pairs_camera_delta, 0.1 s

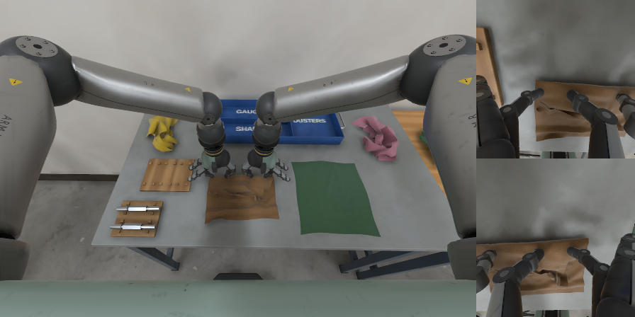R 74 59 731, -2 58 81, 100 1 1, 36, tips 0 -28 145, 23 101 131, 0 26 147, -23 101 131. L -69 59 734, 2 59 81, 100 -1 -2, 36, tips 0 27 145, 23 -103 129, 0 -26 146, -23 -101 131. Base. Head 0 54. Camera 669, 0 -58 -81

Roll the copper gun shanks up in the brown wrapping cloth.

R: position x=+0 y=+1 z=-1 rotation rx=-0.1 ry=+0.1 rz=-0.1 grip=+1 thumb thumb_x=+0 thumb_y=-1 thumb_z=+0 index index_x=+0 index_y=+3 index_z=-2 middle middle_x=+0 middle_y=+0 middle_z=+0 ring ring_x=+0 ring_y=+3 ring_z=-2 | L: position x=+0 y=-1 z=-1 grip=-1 thumb thumb_x=+0 thumb_y=+0 thumb_z=+0 index index_x=+0 index_y=+0 index_z=+0 middle middle_x=+0 middle_y=-1 middle_z=+0 ring ring_x=+0 ring_y=-2 ring_z=-2 | base forward=+0 left=+0 turn_left=+0.0 | head pan=-0.1 tilt=+0.0
